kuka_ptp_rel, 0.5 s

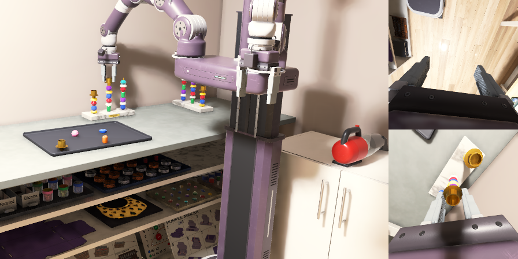R joints 85 49 19 67 0 44 50, 103 -681 180, 0 1 -100, 70 -71 -1, 36. L joints 34 7 22 114 0 38 -34, 324 364 309, 0 0 -100, 0 100 0, 94. Torso joints 873. Base. Camera 1281 1111 534, -67 -69 -26, -72 69 5

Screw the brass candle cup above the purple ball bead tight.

R: PTP_REL {A1 -0.10, A2 -0.16, A3 0.21, A4 -0.01, A5 -0.13, A6 -0.19, A7 -54.48}
